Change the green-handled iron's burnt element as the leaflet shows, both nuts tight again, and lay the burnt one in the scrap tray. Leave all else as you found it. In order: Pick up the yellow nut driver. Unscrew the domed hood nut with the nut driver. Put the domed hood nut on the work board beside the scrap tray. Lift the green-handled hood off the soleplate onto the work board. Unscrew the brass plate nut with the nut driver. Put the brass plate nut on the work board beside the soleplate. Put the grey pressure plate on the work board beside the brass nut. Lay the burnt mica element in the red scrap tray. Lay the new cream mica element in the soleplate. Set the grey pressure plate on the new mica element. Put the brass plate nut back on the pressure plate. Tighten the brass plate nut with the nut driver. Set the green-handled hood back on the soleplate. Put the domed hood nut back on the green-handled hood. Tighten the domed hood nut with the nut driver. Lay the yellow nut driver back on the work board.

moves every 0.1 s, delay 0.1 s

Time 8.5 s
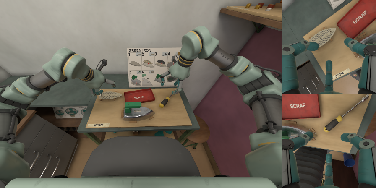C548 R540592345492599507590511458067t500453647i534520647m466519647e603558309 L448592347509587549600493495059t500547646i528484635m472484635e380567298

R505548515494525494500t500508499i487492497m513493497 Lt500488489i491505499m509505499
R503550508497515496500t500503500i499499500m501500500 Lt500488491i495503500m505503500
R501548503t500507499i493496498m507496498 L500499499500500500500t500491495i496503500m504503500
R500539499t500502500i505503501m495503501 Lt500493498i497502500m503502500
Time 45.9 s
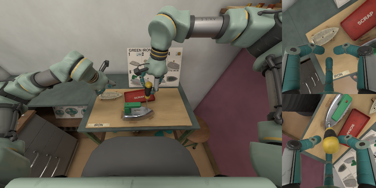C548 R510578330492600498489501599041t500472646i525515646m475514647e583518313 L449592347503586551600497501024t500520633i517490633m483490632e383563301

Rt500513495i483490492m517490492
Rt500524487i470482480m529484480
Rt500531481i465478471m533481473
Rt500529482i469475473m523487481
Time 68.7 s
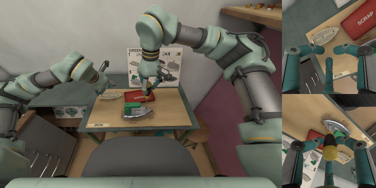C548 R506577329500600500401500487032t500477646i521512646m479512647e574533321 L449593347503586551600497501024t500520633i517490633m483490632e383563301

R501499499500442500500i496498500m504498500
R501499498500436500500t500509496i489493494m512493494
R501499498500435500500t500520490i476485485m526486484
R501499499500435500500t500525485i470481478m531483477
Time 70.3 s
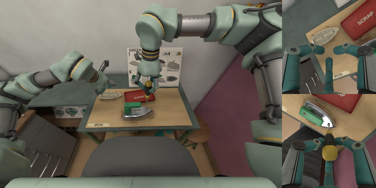C548 R506577329501600500598499518024t500481645i518511646m483510645e575518315 L449592347503586551600497501024t500520633i517490633m483490632e383562301

R501498498499435500500
R501498498500435500500
R501498498500435500500
R501498499500435500500t500515492i480486488m520489488
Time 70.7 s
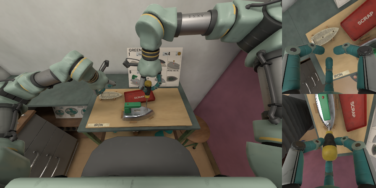C548 R506577329501600500553500585024t500481645i518511645m483510645e575515314 L449592347503586551600497501024t500520633i517490633m483490632e383562301

R501499499499435500500t500503499i496497499m504498499
R502499499499444500500t500499500i501501500m499501500
R501499499500465500500t500498500i502501500m498501500
Rt500497500i503501500m498502500
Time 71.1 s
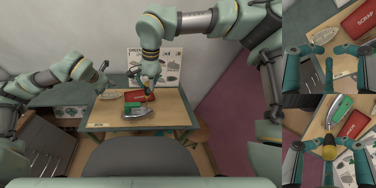C548 R506577329500600500480500598029t500478646i520513646m481511646e575513314 L449592347503586551600497501024t500520633i517490633m483490632e383562302

Rt500495500i504502500m496503500
Rt500494500i505502500m495503500
R501499498500500500500i503501500
R501498498500508500500t500498501
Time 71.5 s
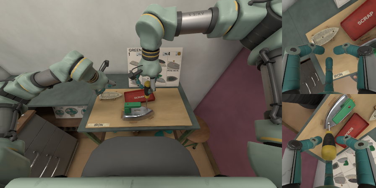C548 R506577329500600500474500597039t500472646i524514646m477513646e575513313 L449592347503586551600497501024t500520633i517490633m483490632e383562302

R501498498500530500500t500499501
R501498499500550500500m499501501
R501499499500562500500e500509505
R501499499500564500500
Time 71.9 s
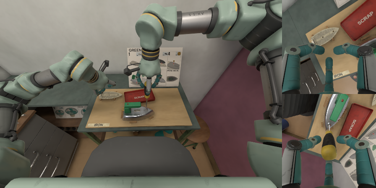C548 R506577329500600500515500599042t500471647i525514646m475514646e574513314 L449592347503586551600497501024t500520633i517490633m483490632e383562302

R502499499501565500500
R501499499501565500500
R501499498501565500500
R501499498500565500500
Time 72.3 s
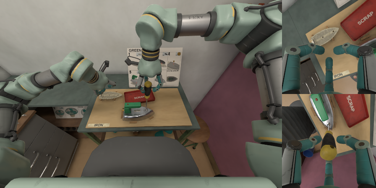C548 R506577329501600500583499556042t500471647i525514646m474515647e575516315 L449593347503586551600497501024t500520633i517490633m483490632e383563301

R501499498500565500500
R501499499500565500500
R501499499501565500500
R501499499501565500500
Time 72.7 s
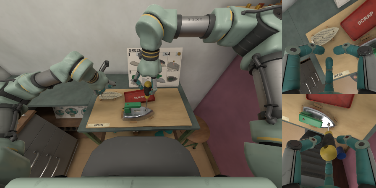C548 R506577329500600500597499476042t500471647i525514646m474515647e575519316 L449593347503586551600497501024t500520633i517490633m483490632e383563301

R501499499501565500500e500511504
R501499498500565500500
R501498499500564500500
R501499499500564500500
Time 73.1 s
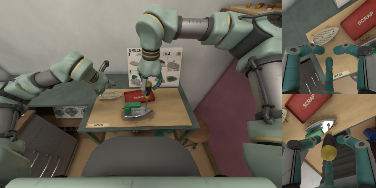C548 R506577329500600500548500412042t500471647i525514646m474515647e575522317 L449592347503586551600497501024t500520633i517490633m483490632e383563301

R501499499501565500500
R500499498501565500500
R500499498500565500500e497514505
R501499498500565500500
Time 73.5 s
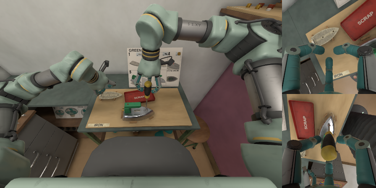C548 R506577329500600500468500405042t500471647i525514646m474515647e575525318 L449592347503586551600497501024t500520633i517490633m483490632e383563301

R501499499500565500500
R501499499500565500500t500505500i495497501m505497500
R501499499500565500500i492496501
R501499499500547500500t500505500i496498500m505497499
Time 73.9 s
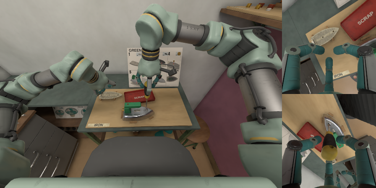C548 R506577329500600500408500460038t500473647i523513647m476514647e575530320 L449592347503586551600497501024t500520633i517490633m483490632e383563301

R501499498500505500500t500505500i495497500m505497500
R501499498500464500500t500501500i497498499m503498499
R501498498500442500500t500512495i483490492m516491492e501489497
R501499499500436500500t500523488i471483480m529484481
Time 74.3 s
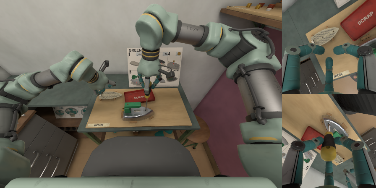C548 R506577329501600500409500460029t500477647i519511647m480511647e574531320 L449592347503586551600497501024t500520633i517490633m483490632e383563301

R501499499500435500500t500526485i468482476m532482477
R501498499500435500500t500524487i471483479m530483479
R501498499500435500500t500523488m530483480
R501498499500435500500t500523487i471483478m531483478
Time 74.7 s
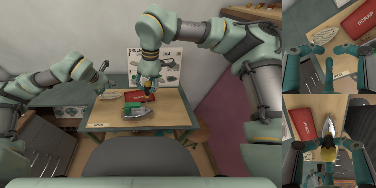C548 R506577329501600500468500405025t500479646i517510646m481511646e575526318 L449592347503586551600497501024t500520633i517490633m483490632e383563301

R501498499500435500500
R501498498499435500500
R501498498499435500500t500524487i470482478m532482478
R501498499499435501500i469482477m532482477e500495498
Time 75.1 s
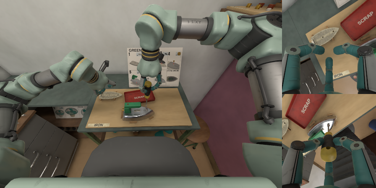C548 R506577329501600500548499413025t500479645i517510646m481511646e575522317 L449592347503586551600497501024t500520633i517490633m483490632e383563301

R501498499500435501500
R501498499500435501500
R501498498500435500500
R501498498500435500500
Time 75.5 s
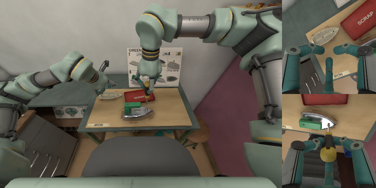C548 R506577329500600500597500477025t500479645i517510646m481511646e575519316 L449592347503586551600497501024t500520633i517490633m483490632e383563301

R501498498500435500500
R501499499500436500500
R501499499499436500500
R501499499499435500500
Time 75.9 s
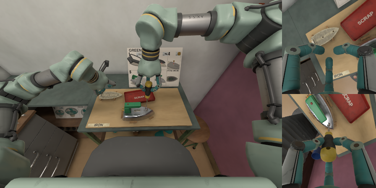C548 R506577329500600500583499556025t500479645i517510646m481511646e575516315 L449592347503586551600497501024t500520633i517490633m483490632e383563301

R501498499500435500500
R501498498500435500500t500515493i480488488m521488488
R501498498500435500500t500503499i496498499m504498499
R502499499500444500500t500499500i501500500m499500500
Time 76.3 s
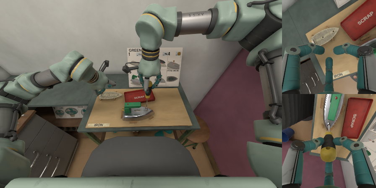C548 R506577329500600500515500599026t500479646i517510646m481511646e575514314 L449592347503586551600497501024t500520633i517490633m483490632e383563301

R501499499500465500500t500498500i502501500m498501500
Rt500497499i502502499m498502499
Rt500495500i506504500m497502500
Rt500495500i506504500m496502500
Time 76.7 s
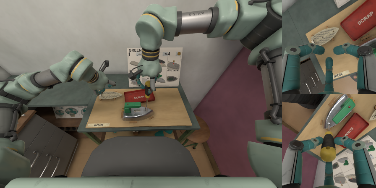C548 R506577329500600500474500596032t500475645i519512646m478513646e574513313 L449592347503586551600497501024t500520633i517490633m483490632e383563302

R501499499500500500500t500497501
Ri503501500
hold
Rt500499500
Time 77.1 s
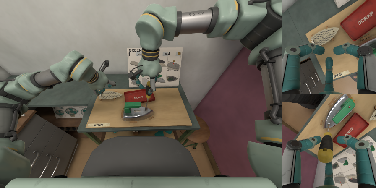C548 R506577329501600500474500596042t500471646i525515646m475514646e574513313 L449592347503586551600497501024t500520633i517490633m483490632e383563301

R501499498500506500500
R501498498500526500500
R501498498500545500500
R501498499500556500500
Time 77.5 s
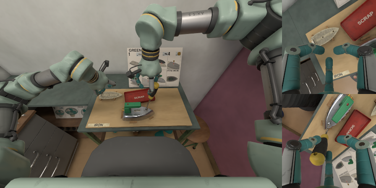C548 R506577329501600500492500600043t500470646i526515646m474514646e574513313 L449592347503586551600497501024t500520633i517490633m483490632e383563302

R501499499501559500500t500505500i496497500m505498500e501509504
R501499499501560500500t500504500i498499500m502499500
R501499499501554500500t500510497i487493495m513493495
R501498499500535500500t500503500i497498500m503498500
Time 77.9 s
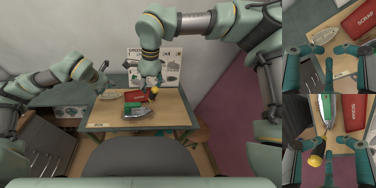C548 R506577329501600500562500578036t500474646i523513646m477513646e575515314 L449592347503586551600497501024t500520633i517490633m483490632e383563301

Rt500503501i498499501m502499501
R501496498t500501502i501500503m500500503
R501495498500494500500t500501500i499499500m501499500
R501495498500474500500t500514493i481489490m519489490
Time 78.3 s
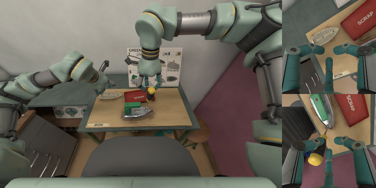C548 R506576329501600500577500563027t500479647i519511647m481511647e575516315 L449592347503586551600497501024t500520633i517490633m483490632e383563301

R501497499500455500500t500502499i497499499m503498499
R501499499500444500500t500509497i489494495m511494495
R501499499500441501500t500494504i508505505m491505505
R501499499500440500500
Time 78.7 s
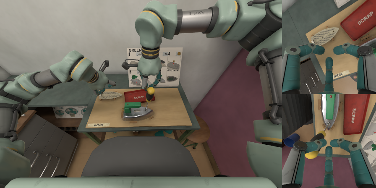C548 R506576329501600500533500595006t500487643i509505642m492505642e574514314 L449592347503586551600497501024t500520633i517490633m483490632e383563302

R501499499500446500500
R501499498500465500500
hold
hold
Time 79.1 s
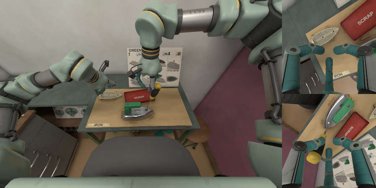C548 R506576329501600500475500597022t500481647i517510647m483510647e574512313 L449592347503586551600497501024t500520633i517490633m483490632e383563302

hold
hold
R501499499t500492500i507504500m493504500
Rt500483500i514508500m486508500
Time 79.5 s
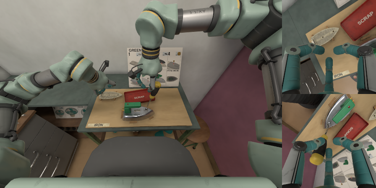C548 R506576329500600500474500597023t500480647i517510647m483510647e575512313 L449592347503586551600497501024t500520633i517490633m483490632e383563301

Rt500483500i515508500m485509500
hold
Ri505503500m495503500
hold
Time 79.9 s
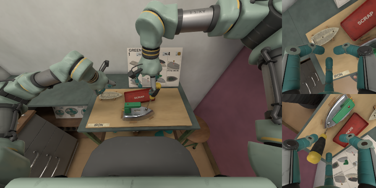C548 R506576329500600500474500597058t500463647i532518647m468518647e575512313 L449592347503586551600497501024t500520633i517490633m483490632e383563302

R504499499500500502500
R510501499500500505500
R516502498500500509500
R519503498500500510500
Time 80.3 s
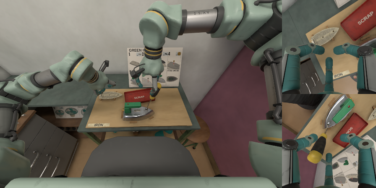C548 R508576329497600500474499597059t500462647i532519647m467519647e577513313 L449592347503586551600497501024t500520633i517490633m483490632e383563302

R519502498500500510500
R517502498500500509500
R512502498500500507500
R507501498500500504500
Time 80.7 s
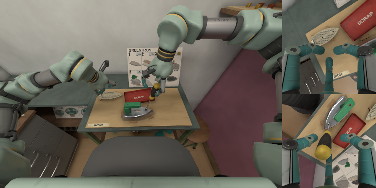C548 R514577329484599500474496597059t500462647i532519647m467519647e589519310 L449592347503586551600497501024t500520633i517490633m483490632e382563302

hold
hold
Rt500509500i493496500m508496500
Rt500513500i489494500m511494500
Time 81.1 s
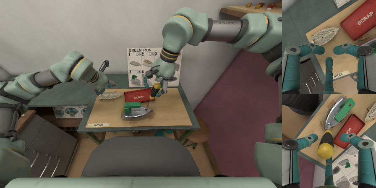C548 R515578329482598500474495597059t500462647i532519647m467519647e593521309 L449592347503586551600497501024t500520633i517490633m483490632e383563302

Rt500513500i489494500m511494500
Rt500511500i490494500m510494500
Rt500509497i489494496m511493496
Rt500520491i476486486m525485486
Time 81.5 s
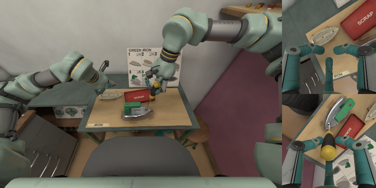C548 R515578329482598500474495597030t500478647i520512647m480512647e593521309 L449592347503586551600497501024t500520633i517490633m483490632e383563302

Rt500525487i470483480m530483480
R500498499t500523488i472484482m528484482
Ri472484481m528484481
Ri473483482m527484482
Ri473484482
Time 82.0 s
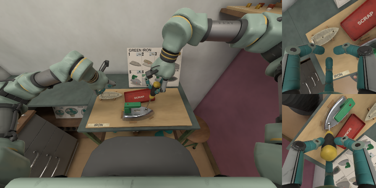C548 R515578329482598500474495597026t500480646i519511646m482511646e593521309 L449592347503586551600497501024t500520633i517490633m483490632e383563301

hold
hold
hold
Rt500521489i474484483m526484483
R500498499
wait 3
R495497499500500497500
R489496499500500494500
R484496498501500491500
R483497498501500490500
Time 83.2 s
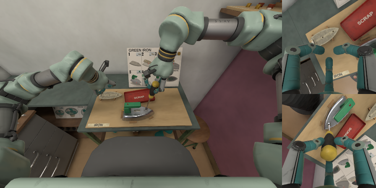C548 R513577329486599500474496597026t500480646i519511646m482511646e589519311 L449592347502586551600497501024t500520633i517490633m483490632e382563302

R484497498500500490500
R487496498500499492500
R492497498
R497498499500500498500
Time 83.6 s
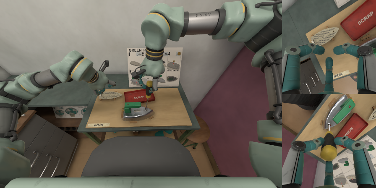C548 R508577329498600500474499596026t500480646i519511646m482511646e578514313 L449592347503586551600497501024t500520633i517490633m483490632e383563301

hold
hold
hold
R501497499
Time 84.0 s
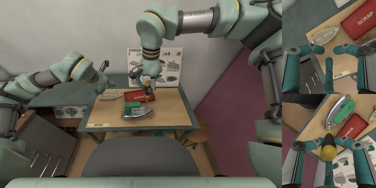C548 R506576329500600500474500596026t500480646i519511646m482511646e575513313 L449592347503586551600497501024t500520633i517490633m483490632e383563301

hold
R501495499
R501495498
R501494498
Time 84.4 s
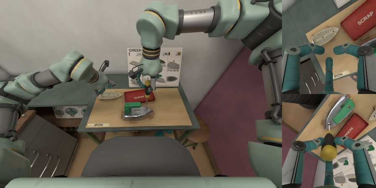C548 R507576329500600500474500596026t500480646i519511646m482511646e575513313 L449592347503586551600497501024t500520633i517490633m483490632e383563301

R501494498
R501493499
R501492499
hold
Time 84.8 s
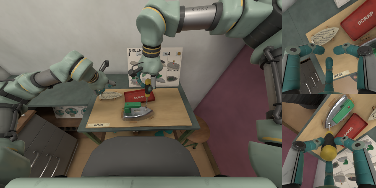C548 R507574329500600500474500596026t500480646i519511646m482511646e575512313 L449592347503586551600497501024t500520633i517490633m483490632e383563301

hold
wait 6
R502491498i475483483
R502483499500501500500
R504478500500505500500
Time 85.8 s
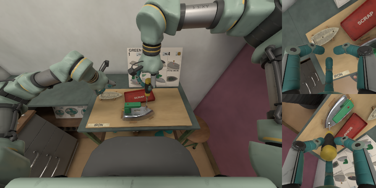C548 R507573329500600500474500596026t500480646i519511646m482511646e575511312 L449592347503586551600497501024t500520633i517490633m483490632e383563301

R508480501500511500500
R514485504500522500500
R520491506500532500500
R524495508500538500500
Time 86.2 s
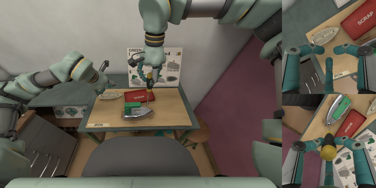C548 R509566330500600500487500599026t500480646i519511646m482511646e577507310 L449592347503586551600497501024t500520633i517490633m483490632e383563302

R526496509501540500500
R525496508501540500500
R525496507500540500500
R524496507500539500500
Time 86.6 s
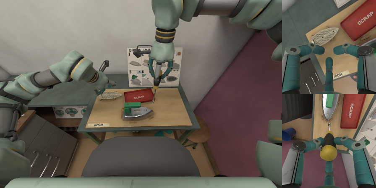C548 R518564333500600500536500593026t500480646i519511646m482511646e583508307 L449592347503586551600497501024t500520633i517490633m483490632e383563301

R524496508500539500500
R525496509500540500500
R525496508500540500500 L502499498
R525496508500540500500m525483483 L510498496498500500500e507494507
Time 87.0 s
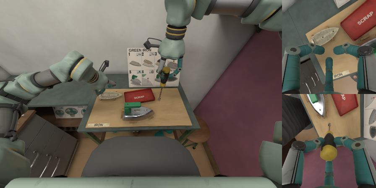C548 R527563337500600500577500564026t500480646i519511646m482511646e590509305 L449592347503586551600497501024t500520633i517490633m483490632e383563302

R524496508500540500500 L521498493495500500500e518487516
R524496508500540500500 L535497490491500500500e529477525
R525496508500540500500 L546499487487500501500e539473531
R525496508500539500500 L553498485486500501500e548476533
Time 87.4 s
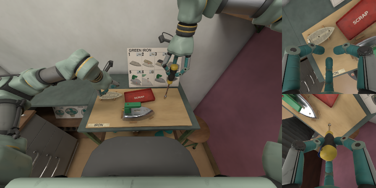C548 R535563340500600500599500517026t500480646i519511646m482511646e595510302 L456592345503589546600497501024t500520633i517490633m483490632e388558306

R525496508501540500500 L556498483485500501500e554480531
R524496508501540499500 L557498482485500500500e554485527
R524495507500540499500 L557498483484500500500e558491524
R523495508500539500500 L557498483484500500500
